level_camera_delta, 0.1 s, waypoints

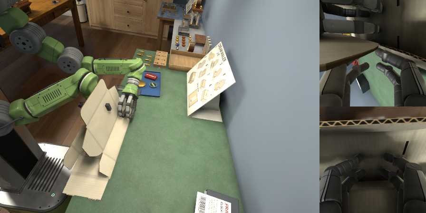R -167 652 507, 24 97 -2, 14 -2 99, 36, tips 18 -24 147, 18 28 148, -18 23 147, -18 -23 147. L -89 617 546, -11 53 -84, 26 83 49, 11, tips 17 12 145, 18 -15 147, -18 -15 146, -18 15 147. Base. Camera 1495, 8 70 71, 99 -12 0

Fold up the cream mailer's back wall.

R501515496498501500486t500500500i500493501m500501500r500500500 L497506501500500502503t503504502i500500500m500500500r500500500 B500500500
